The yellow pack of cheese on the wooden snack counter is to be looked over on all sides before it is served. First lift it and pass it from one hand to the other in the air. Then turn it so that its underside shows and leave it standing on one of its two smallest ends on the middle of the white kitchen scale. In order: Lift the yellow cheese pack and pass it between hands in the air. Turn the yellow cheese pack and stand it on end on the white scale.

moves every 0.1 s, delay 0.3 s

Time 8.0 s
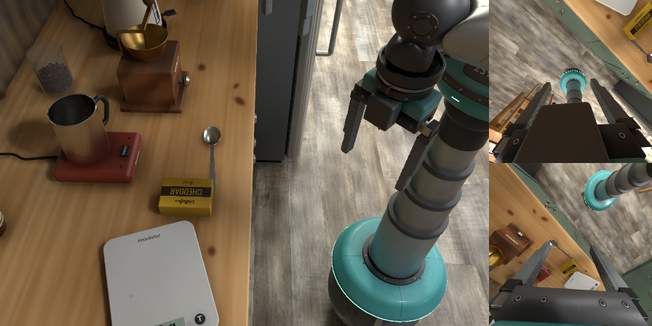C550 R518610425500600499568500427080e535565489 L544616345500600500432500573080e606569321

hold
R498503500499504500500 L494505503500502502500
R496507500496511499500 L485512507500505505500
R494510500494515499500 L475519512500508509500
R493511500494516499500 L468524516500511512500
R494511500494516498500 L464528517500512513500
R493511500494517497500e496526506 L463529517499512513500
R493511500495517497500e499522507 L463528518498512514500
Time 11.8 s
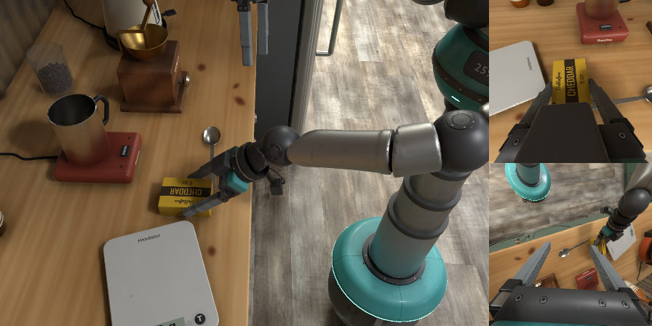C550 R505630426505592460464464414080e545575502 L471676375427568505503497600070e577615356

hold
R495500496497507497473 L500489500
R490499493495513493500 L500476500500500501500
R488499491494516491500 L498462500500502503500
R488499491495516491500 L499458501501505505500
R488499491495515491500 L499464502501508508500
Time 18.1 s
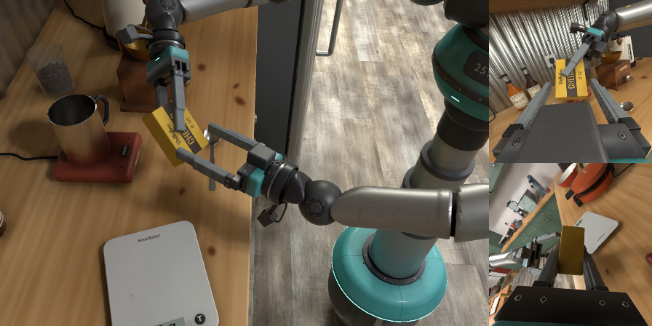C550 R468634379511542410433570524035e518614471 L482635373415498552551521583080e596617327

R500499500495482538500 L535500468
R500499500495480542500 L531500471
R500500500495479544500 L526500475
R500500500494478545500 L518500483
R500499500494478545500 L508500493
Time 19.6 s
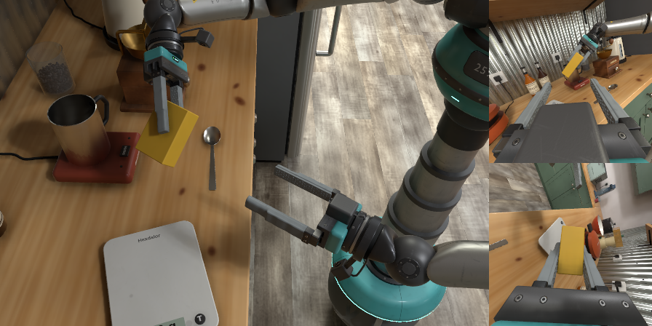C550 R468634379511541410457420458035e519621467 L506635352415498553551521583080e620613311

R498504487505510490500
R497504483507512489500
R496505484507513489500
R497505484506514489500
R497505484506514489500
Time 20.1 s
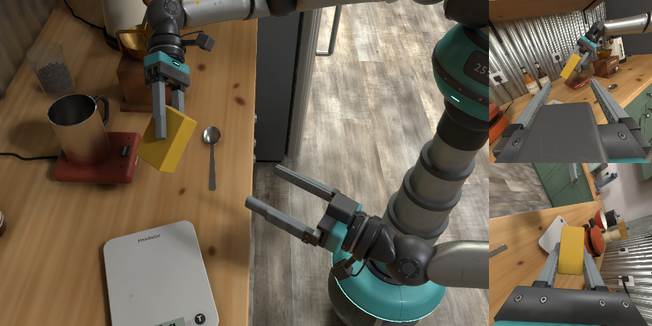C550 R467636373505547412441430459035e518620466 L506635352415498553551521583080e620613311

R497504484506514489500
R496504484505515489500
R497504485505515489500
R497504485504515490500
R497504485504515490500
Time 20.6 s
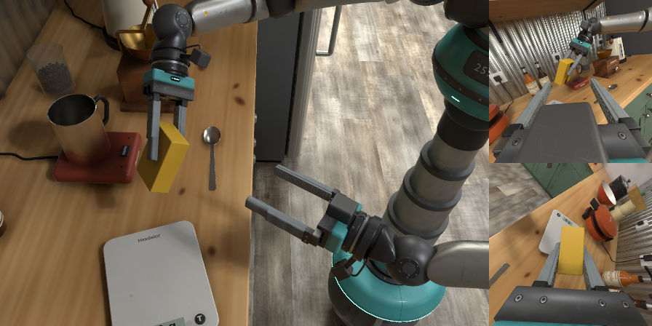C550 R465639365493558418419449471035e516618462 L506635352415498553551521583080e620613311

R497505484504516490500
R496505484504516491500
R497504485503516491500
R497504486502517491500
R497504485502517492500
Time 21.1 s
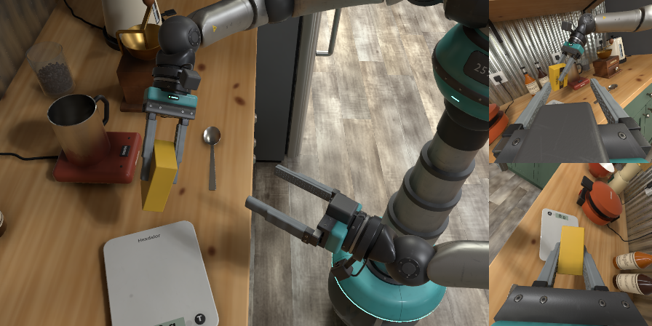C550 R464642357483565426407465490035e514617454 L506635352415498553551521583080e620613311

R497504484502517492500
R497504485502517492500
R497504485501517493500
R497504485501518493500
R497504485501518493500
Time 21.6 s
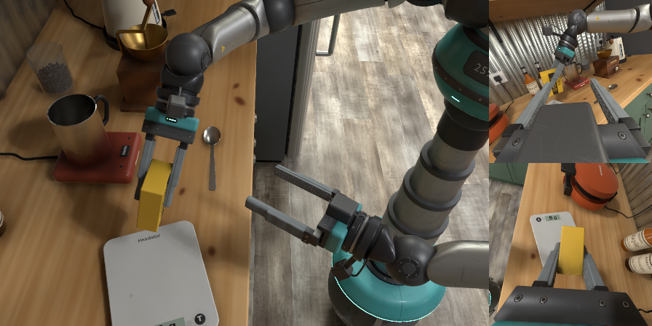C550 R462645349473572436404480519035e513616443 L506635352415498553551521583080e620613311

R497504485500518494500
R497504485500518495500
R497503485500518495500
R497503485499518495500
R497504485499518496500
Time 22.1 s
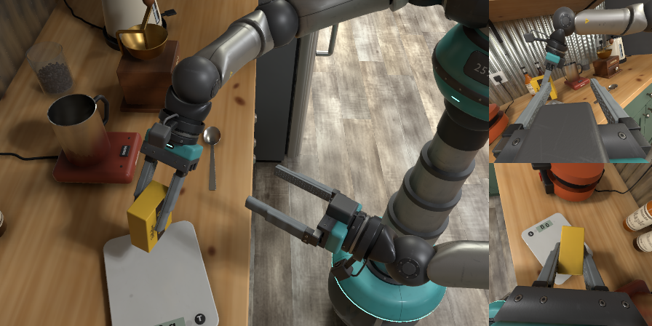C550 R460648341463577448413491549035e514616430 L506635352415498553551521583080e620613311

R497505485499518496500
R497508486499517497500
R499517491499512498500
R500524495499507499500
R500525499
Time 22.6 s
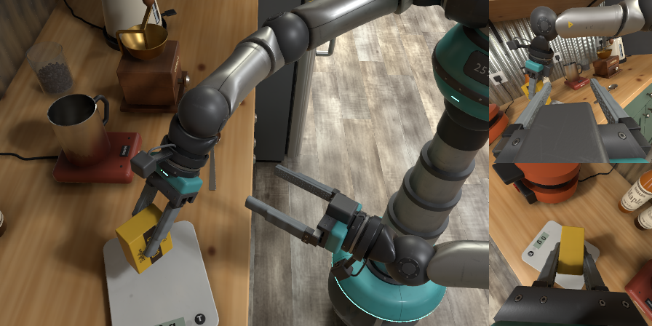C550 R459652332454580462436499577035e519613414 L507635352415498553551521583080e620613311

R500520500
R500511500
L500500500
R501500500
hold
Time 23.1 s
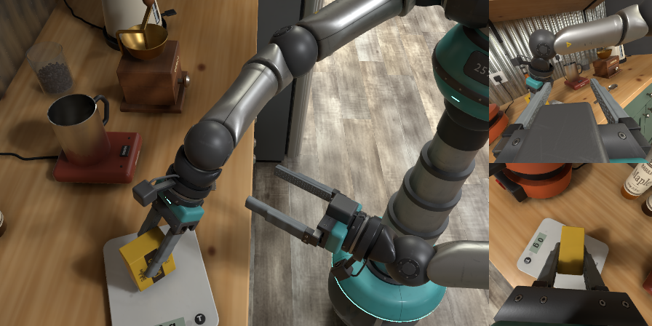C550 R458662331453580464439500579035e521617411 L506635352415498553551521583080e620613311

hold
R500502500
R500504500
R500505500
R500505500
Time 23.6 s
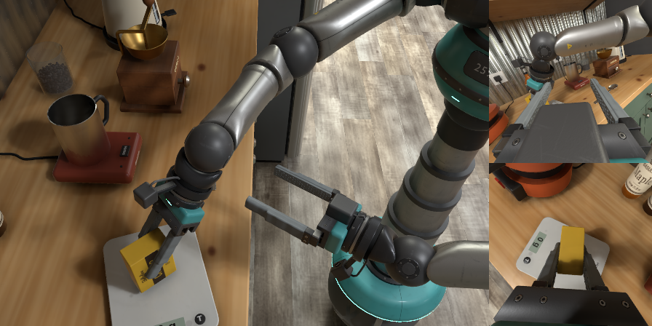C550 R458662331453580464439500579035e521617411 L506635352415498553551521583080e620613311

R501505500
R500505500
R500505500
R500506501
R500500500
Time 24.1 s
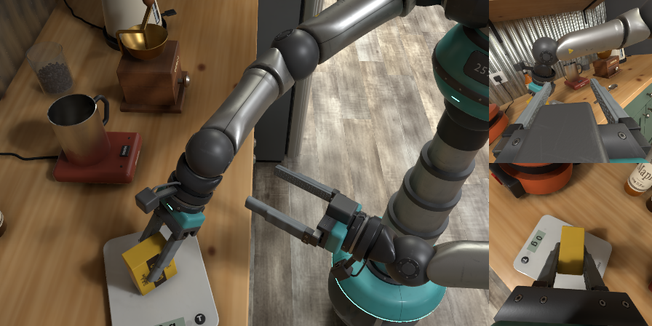C550 R458665331453580463439500579035e522618411 L506635352415498553551521583080e620613311

hold
hold
hold
hold
hold
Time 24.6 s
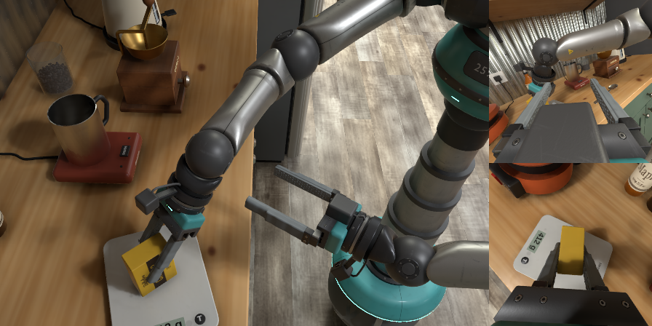C550 R458665331453580463439500579035e522618411 L507635352415498553551521583080e620613311

R500500501500500500516
hold
hold
hold
hold
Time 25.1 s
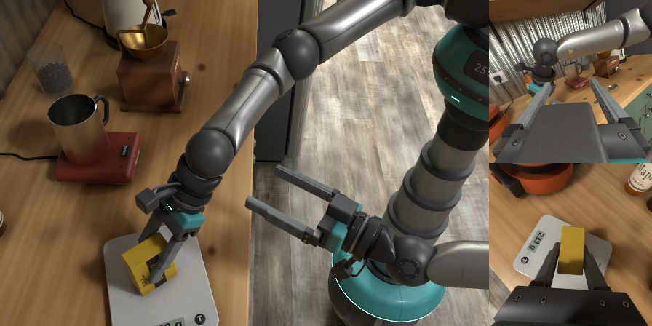C550 R458665331453580463439500579051e522618411 L506635352415498553551521583080e620613311

hold
R504489503500500500529
R508476506
R512464509
R514458511
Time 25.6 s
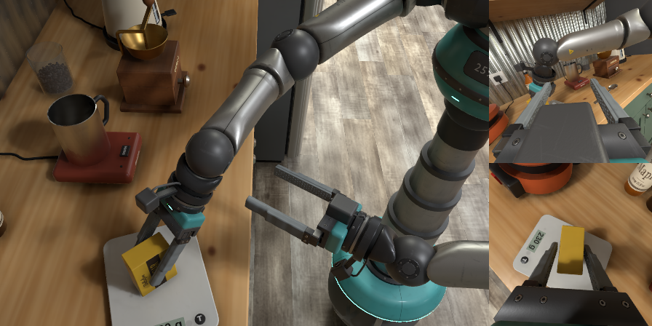C550 R460662332453580463439500579056e521618412 L506635351415498553551521583080e620613311

R515454512
R516454512
R514458511
R511466509
R506480505
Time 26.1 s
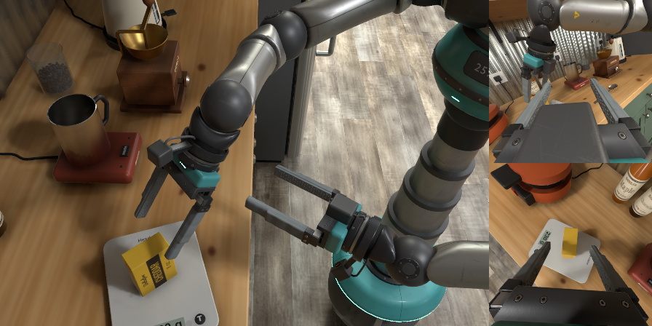C550 R467639338453580463438500579080e516613421 L506635352415498553551521583080e620613311

hold
hold
R500500499
hold
hold
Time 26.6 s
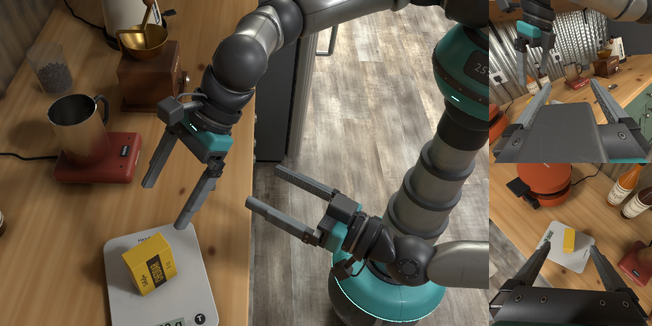C550 R470632340453580463438500579080e514609423 L506635352415498553551521583080e620613311

hold
hold
hold
hold
hold
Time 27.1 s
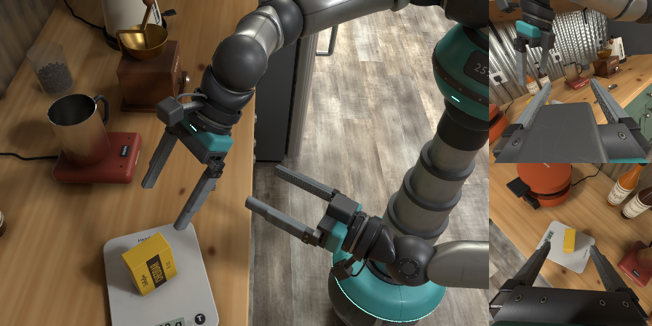C550 R470632340453580463438500579080e515609423 L506635352415498553551521583080e620613311

hold
hold
hold
hold
hold
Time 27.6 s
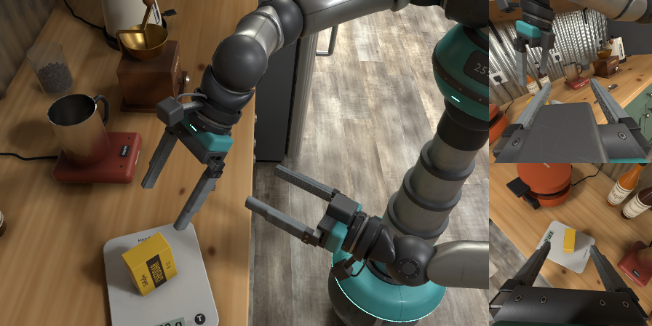C550 R470632340453580463438500579080e515609423 L506635352415498553551521583080e620613311

done
